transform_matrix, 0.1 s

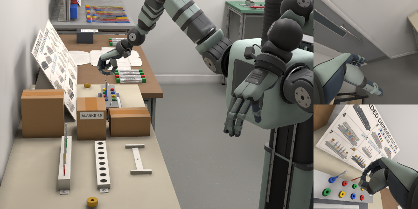R 293 -650 140, 9 -10 -99, 69 -72 13, 0, tips 15 31 91, 17 43 92, 5 36 59, -8 35 52. L 470 381 330, 0 0 -100, -97 -23 0, 81, tips 13 10 103, 18 -89 104, 3 -89 105, -11 -90 102. Base. Camera 1155 1148 718, -49 -80 -33, -86 51 4
right matrix: 0.723 0.685 0.086 0.293 0.691 -0.717 -0.097 -0.650 -0.005 0.130 -0.992 0.140; gripper: 0.000; thumb: 0.015 0.031 0.091; index: 0.017 0.043 0.092; middle: 0.005 0.036 0.059; ring: -0.008 0.035 0.052
left matrix: 0.228 -0.974 -0.004 0.470 -0.974 -0.228 -0.002 0.381 0.001 0.005 -1.000 0.330; gripper: 0.081; thumb: 0.013 0.010 0.103; index: 0.018 -0.089 0.104; middle: 0.003 -0.089 0.105; ring: -0.011 -0.090 0.102
base: 0.000 0.000 0.000

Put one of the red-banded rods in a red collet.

right matrix: 0.723 0.685 0.086 0.293 0.690 -0.717 -0.097 -0.650 -0.005 0.130 -0.992 0.135; thumb: 0.015 0.033 0.090; index: 0.017 0.041 0.091; middle: 0.005 0.036 0.060; ring: -0.008 0.034 0.053
left matrix: 0.228 -0.974 -0.005 0.470 -0.974 -0.228 -0.003 0.381 0.002 0.005 -1.000 0.330
